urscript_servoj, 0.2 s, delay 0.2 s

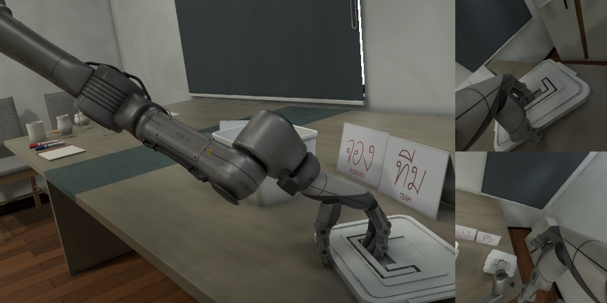R joints 113 24 -70 61 -103 87 -118, 666 128 565, 0 0 -100, 100 0 0, 104, tips 9 -10 133, 25 112 135, 7 113 135, -11 113 131. L joints 50 11 -54 45 10 -55 72, 807 123 18, 3 1 -100, -96 -29 -3, 59, tips 12 -9 134, 25 -86 136, 6 -84 135, -11 -83 132. Torso joints 787. Camera 768 -524 373, -21 95 -25, 97 18 -14
servoj([1.9789, 0.4108, -1.2248, 1.0682, -1.8043, 1.5258, -2.0668]) # right
rq_move(0) # right
set_thumb([0.009, -0.010, 0.133]) # right
set_index([0.025, 0.112, 0.135]) # right
set_middle([0.007, 0.113, 0.135]) # right
set_ring([-0.011, 0.113, 0.131]) # right
servoj([0.8684, 0.1940, -0.9344, 0.7887, 0.1794, -0.9659, 1.2504]) # left
rq_move(109) # left
set_thumb([0.012, -0.009, 0.134]) # left
set_index([0.025, -0.086, 0.136]) # left
set_middle([0.006, -0.084, 0.135]) # left
set_ring([-0.011, -0.083, 0.132]) # left
set_torso([0.787])

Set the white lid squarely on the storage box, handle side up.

servoj([1.9787, 0.4092, -1.2249, 1.0635, -1.8043, 1.5250, -2.0700]) # right
servoj([0.8693, 0.1908, -0.9337, 0.7782, 0.1903, -0.9619, 1.2445]) # left
rq_move(154) # left
set_thumb([0.014, -0.036, 0.131]) # left
set_index([0.024, -0.072, 0.133]) # left
set_middle([0.006, -0.079, 0.134]) # left
set_ring([-0.011, -0.082, 0.132]) # left
